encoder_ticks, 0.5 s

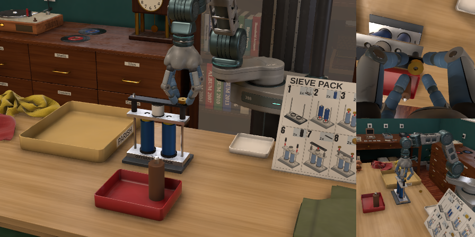R joints 38 -44 21 83 -1 76 -60, 603 -51 232, 0 1 -100, 38 92 0, 42, tips 0 -30 157, 31 0 157, 0 30 157, -30 0 157. Torso joints 588. Base. Camera 1859 668 777, -79 -46 -39, -51 86 1
2479,1542,2290,2995,2034,2907,1369,42,0,-30,157,31,0,157,0,30,157,-30,0,157,588,0,0,2048

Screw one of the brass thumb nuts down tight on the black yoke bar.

2542,1459,2321,2949,2040,2922,654,42,0,-30,157,31,0,157,0,31,157,-31,0,157,588,0,0,2048
